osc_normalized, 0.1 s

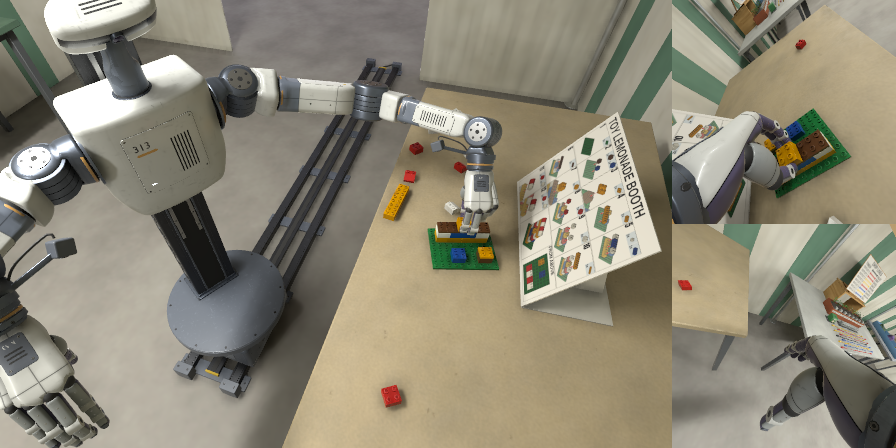R 538 -316 273, 0 0 -100, 100 0 0, 96, tips 15 -12 123, 21 106 124, 4 106 125, -13 107 122, -28 104 102. L 610 494 68, 2 -3 -100, -73 69 -3, 26, tips 15 -26 124, 23 -67 125, 7 -66 125, -10 -43 56, -22 -41 51. Base. Camera 922 -151 838, -52 40 -76, 64 77 -3

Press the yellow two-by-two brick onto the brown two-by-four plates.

[0.000, 0.000, 0.000, 0.000, 0.000, 0.000, -1.00, 0.000, 0.000, 0.000, 0.000, 0.000, 0.000, 0.000, 0.000, 0.000, 0.000, 0.000, 0.000, 0.000, 0.000, 0.000, 0.000, 0.000, 0.023, 0.000, 0.000, 0.000, 0.74, -0.006, 0.069, 0.019, 0.003, -0.038, 0.010, 0.003, -0.038, 0.013, 0.000, 0.000, 0.000, 0.000, 0.000, 0.000, 0.000, 0.000, 0.000]
